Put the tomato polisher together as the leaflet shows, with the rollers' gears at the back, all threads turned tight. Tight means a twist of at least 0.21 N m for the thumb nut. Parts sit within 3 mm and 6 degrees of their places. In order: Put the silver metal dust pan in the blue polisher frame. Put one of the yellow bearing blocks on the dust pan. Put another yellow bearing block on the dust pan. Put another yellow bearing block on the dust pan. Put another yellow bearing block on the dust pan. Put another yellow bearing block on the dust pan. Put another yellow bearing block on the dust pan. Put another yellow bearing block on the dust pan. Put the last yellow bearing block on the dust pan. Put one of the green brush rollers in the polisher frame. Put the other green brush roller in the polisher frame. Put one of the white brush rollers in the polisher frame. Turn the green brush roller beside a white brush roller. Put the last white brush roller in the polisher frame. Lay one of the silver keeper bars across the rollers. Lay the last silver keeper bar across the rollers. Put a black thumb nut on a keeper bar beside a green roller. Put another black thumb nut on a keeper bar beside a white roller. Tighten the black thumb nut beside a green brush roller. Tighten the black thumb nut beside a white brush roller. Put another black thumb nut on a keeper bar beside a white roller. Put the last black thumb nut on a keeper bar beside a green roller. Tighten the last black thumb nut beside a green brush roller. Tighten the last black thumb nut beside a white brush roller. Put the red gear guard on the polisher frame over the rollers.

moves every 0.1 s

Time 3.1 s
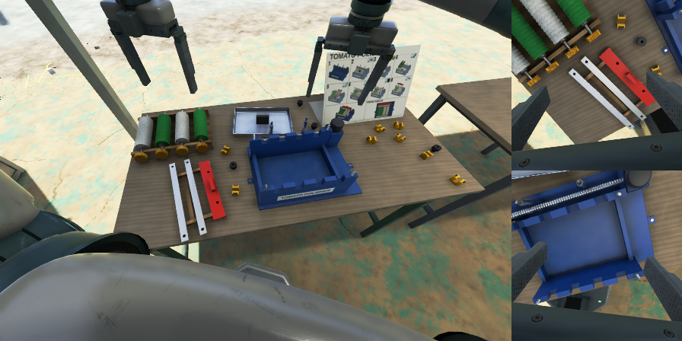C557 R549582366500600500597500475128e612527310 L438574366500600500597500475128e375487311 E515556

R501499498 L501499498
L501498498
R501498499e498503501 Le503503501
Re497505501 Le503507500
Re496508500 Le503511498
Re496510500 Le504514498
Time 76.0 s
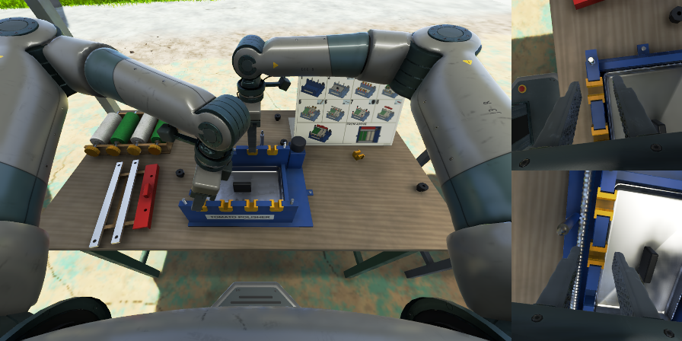C553 R492609363500600500500500400043e574538341 L457608311463593500496498600042e403534335 E500552

R520433502500507500500 L479454518510473498500e460461477
R537441504500513500500 L470471526514462497500e452461470
R557459507500519500500 L464488533516455496500e447473467
R570481508499524500500 L461500536518451496500e446487468
R579499509499527500500 L460506537518449496500
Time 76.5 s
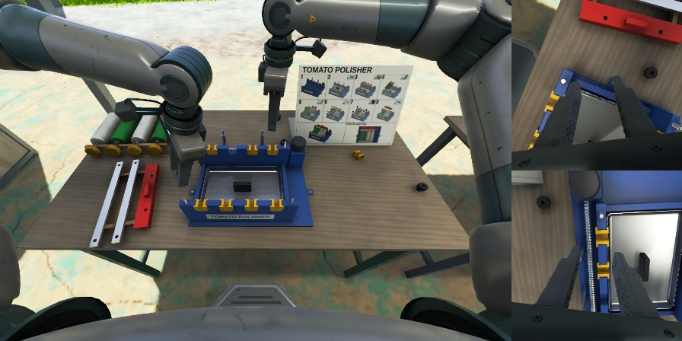C553 R511592366500600500478500402043e588527336 L444599323467595499443481580042e385521324 E500552

R580511509500528500500e561506476 L460508538518448496500
R579520509500527499500 L459509538517448496500
R577527509500526499500 L459509537516448496500
R576532509500526499500 L459510537516448496500
R575536508500526500500 L459510537515447496500e470512477
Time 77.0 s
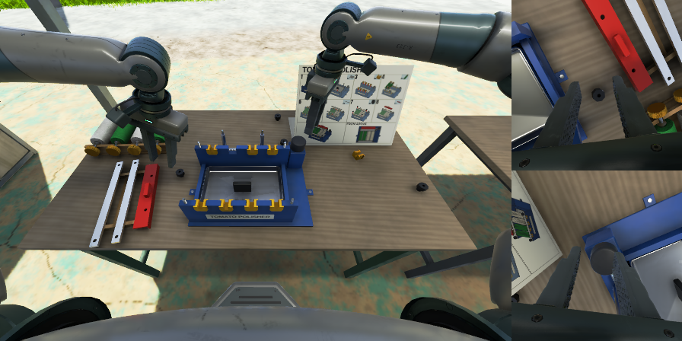C553 R543601371500600500443500418043e612531325 L428603339474597499405474515042e367525313 E500552

R574538508500525500500 L459510538515447496500
R573539508500525500500 L459509538514447496500
R573540508500525499500 L458509537513447496500
R572539509500525499500e531519474 L458509537513447496500
R573540509500525499500 L459509538512446496500
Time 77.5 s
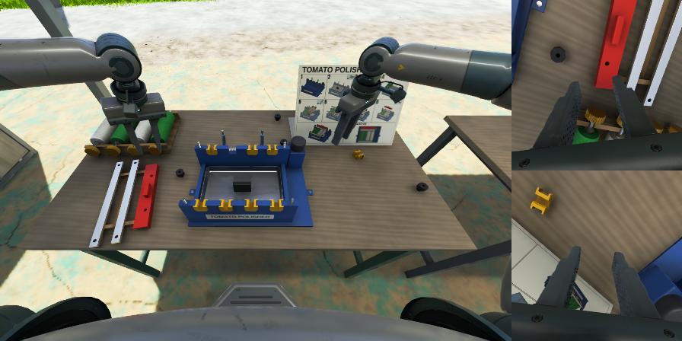C553 R572617375500600499418499442043e629541314 L411607354481598499420484442042e357531304 E500552

R571538509501524500500 L459509538511446496500
R568536507501523500500 L459509538510446497500
R557531506501519499500 L459510537510446497500
R543523504500515499500 L459509537509446497500
R527514503500509499500 L458509537509446496500e499509501
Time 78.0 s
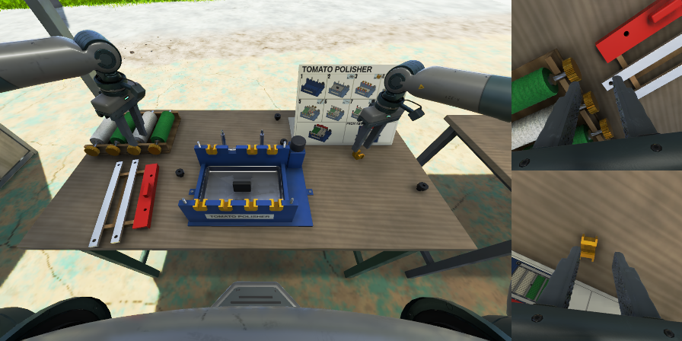C553 R595630378500600499405500467043e637548306 L394611370486599499484497401042e353536301 E500552

R514507501 L458510538508446496500e502508504
L458509538507446496500e505507507
R502500499501501500500 L459510537506446496500e509510513
L459509537506445497500e512510516
L459509538505445497500e515510517
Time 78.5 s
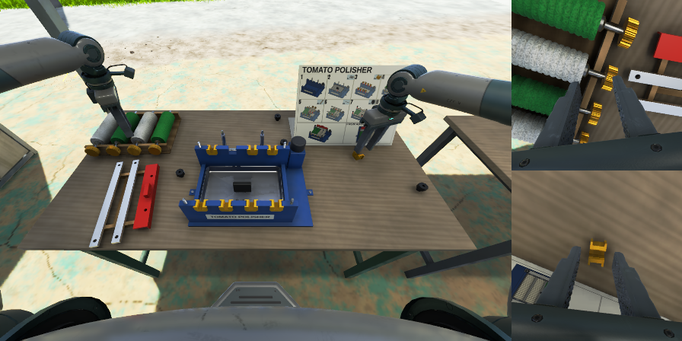C553 R598632378500600500405500470043e638549305 L377616385493600499557504418042e355540304 E500552

L460509538505445497500e519509521
L460508538504445496500
L461508536503447497500
L464508534503451497500
L469507530502457497500
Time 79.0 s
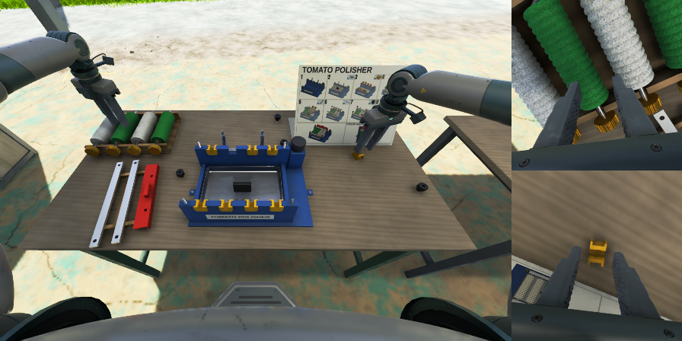C553 R598632378500600500405500470043e639549304 L361620400498600500598502478042e364544313 E500552

L476505523501466498500
L485503515501477499500
L493501507501487500500
hold
hold
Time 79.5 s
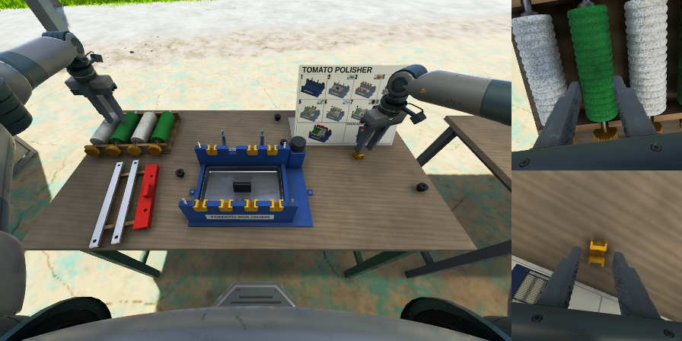C553 R598632378500600500405500470043e639549304 L355621405500600500600500505042e373548321 E500552

hold
hold
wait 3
R499499499
L500499498
hold
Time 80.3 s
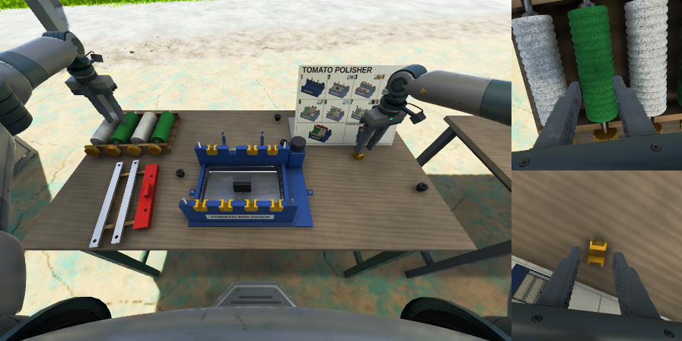C553 R598632378500600500405500470043e639549304 L355621405500600500600500505042e373548321 E500552

hold
R500503500
R499509501500499500500
R499517501
R499522501
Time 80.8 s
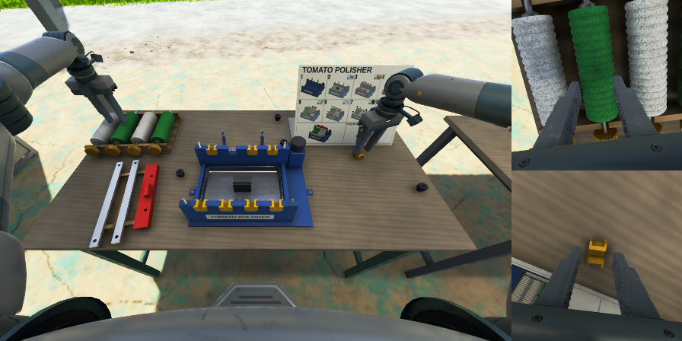C553 R598635379500600500405500470043e638550305 L355621405500600500600500505042e373548321 E500552

R500523500
R500519500
hold
R500505499
hold
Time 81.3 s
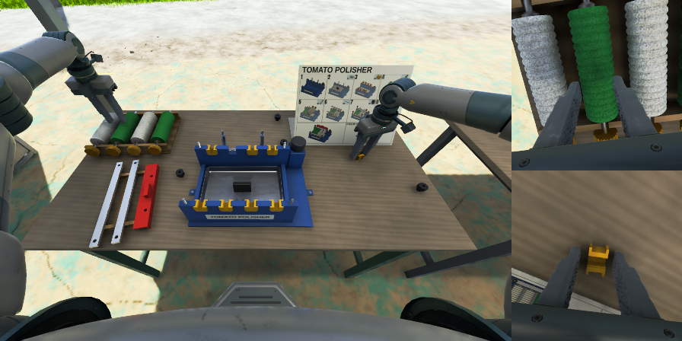C553 R597642379500600500405500469043e637553306 L355621405500600500600500505042e373548321 E500552

hold
hold
R500499499500500500460 L501499498500500500528
R500499499500500500460
R500499499500500500472
hold
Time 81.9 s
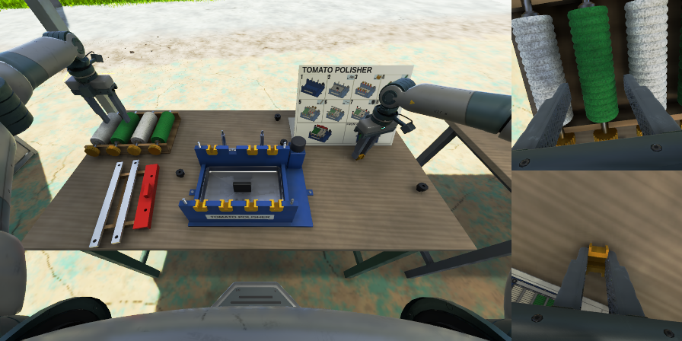C553 R597642379500600500405500469023e637553306 L355621405500600500600500505070e373548321 E500552

L500503498
L500510498
R498495499500499500500 L500519498
R496487498 L501527498
R486475497500496500500 L501530498
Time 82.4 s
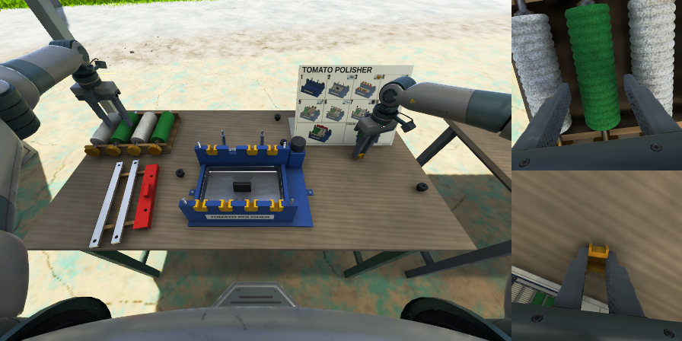C553 R597640379500600500405500468023e637553306 L355628405500600500600500505070e374551322 E500552

R473463495500492500500 L501529498
R461454494500488500500e489478512 L501522498
R453448493500486500500 L500513498
R450446493500485500500
R449446492499485500500
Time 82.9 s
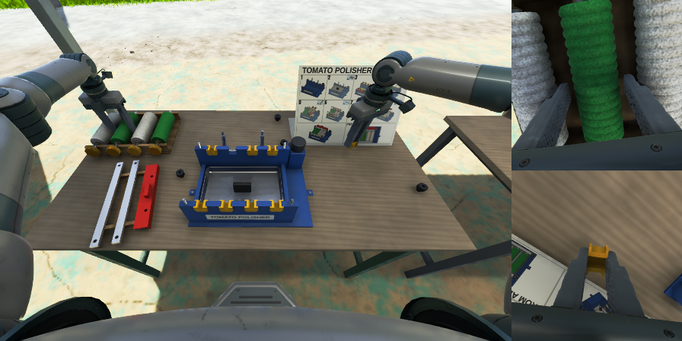C553 R580621377500600500412500453023e634545309 L355635405500600500600500505070e375556322 E500552

R447448492499484500500
R443452491500483500500
R439458491500482500500e468478525
R435465490500481500500e463478527
R432473490500480500500
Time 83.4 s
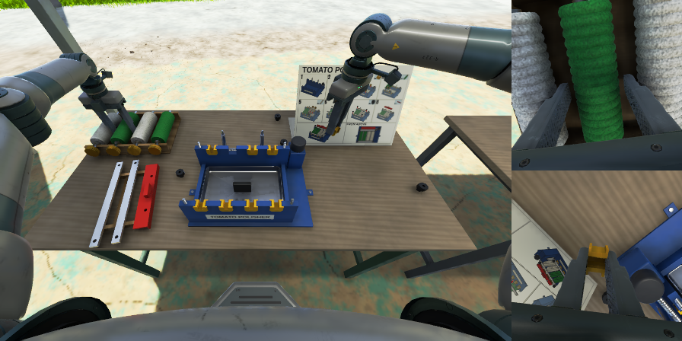C553 R556603374501600500426501433023e623535318 L355635405500600500600500505070e375556322 E500552

R429481489500479500500
R428488489500479501500
R427494489499478501500
R427498489500478501500
R426499489500478501500e443499528
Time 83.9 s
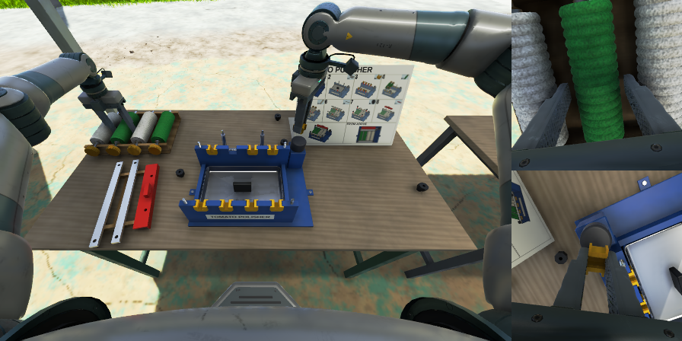C553 R527600369501600500450500414023e605531329 L355635405500600500600500505070e375556322 E500552

R426499489500478500500e441498525
R426499489500478500500e438498523
R426499489500478501500
R426499489500478501500
R427501489500478501500
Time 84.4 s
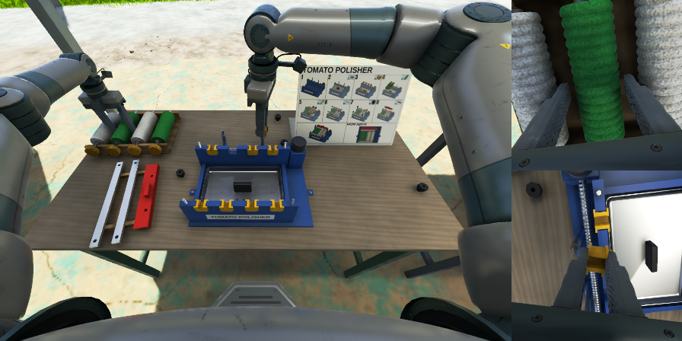C553 R497600365501600499479500402023e580530338 L355635405500600500600500505070e375556322 E500552

R428505489501478501500
R438515490501481501500
R455527492501486501500
R474530495
R489525497
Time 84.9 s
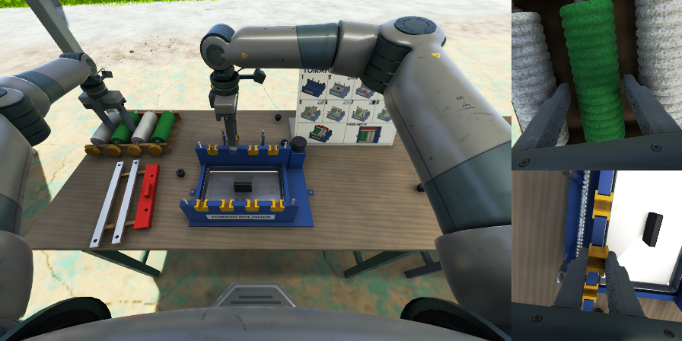C553 R476608362501600500500500400023e560535342 L355635405500600500600500505070e376556322 E500552

R497516499
hold
hold
hold
hold
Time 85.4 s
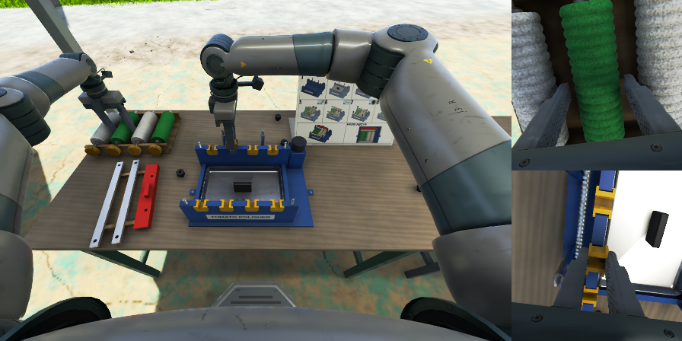C553 R476611362500600500500500400023e559538342 L355635405500600500600500505070e375556322 E500552

hold
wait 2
L502497497
R502499499 L503497496
hold
hold
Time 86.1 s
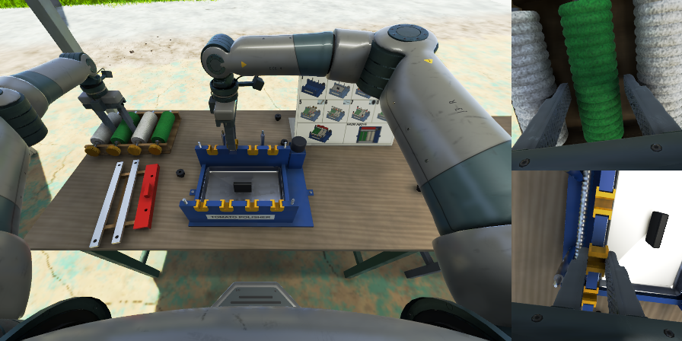C553 R476611362500600500500500400023e559538342 L356635405500600500600500505070e374556322 E500552

hold
hold
R501499499499499500500
R500500499
hold
R500500499
